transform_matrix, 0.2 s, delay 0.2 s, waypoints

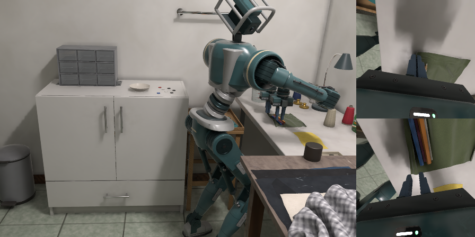R 318 -44 812, 1 -1 -100, 95 -30 1, 19. L 374 134 788, 0 -1 -100, 95 -30 0, 2. Base. Camera -842 -1400 1416, 36 87 -35, 93 -37 4
right matrix: 0.300 0.954 0.006 0.318 0.954 -0.300 -0.006 -0.044 -0.004 0.008 -1.000 0.812; gripper: 0.019
left matrix: 0.304 0.953 0.001 0.374 0.953 -0.304 -0.006 0.134 -0.006 0.003 -1.000 0.788; gripper: 0.002
base: 0.000 0.000 0.000

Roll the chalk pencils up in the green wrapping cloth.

right matrix: 0.300 0.954 0.004 0.312 0.954 -0.300 -0.006 -0.042 -0.005 0.005 -1.000 0.811
left matrix: 0.305 0.952 0.007 0.374 0.952 -0.305 -0.009 0.134 -0.006 0.009 -1.000 0.788; gripper: 0.000
